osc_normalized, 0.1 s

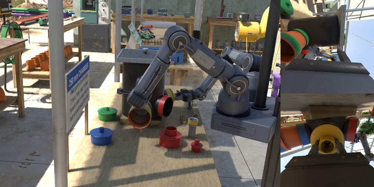R 532 -162 774, 53 85 0, -85 53 0, 52. L 494 271 956, 45 -89 0, -15 -8 98, 69. Base. Camera -329 1644 1420, 49 -82 -30, -85 -53 4

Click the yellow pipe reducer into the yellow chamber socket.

[0.000, 0.000, 0.000, 0.000, 0.000, 0.000, 0.25, 0.000, 0.000, 0.000, 0.000, 0.000, 0.000, -0.26, 0.000, 0.000, 0.002]
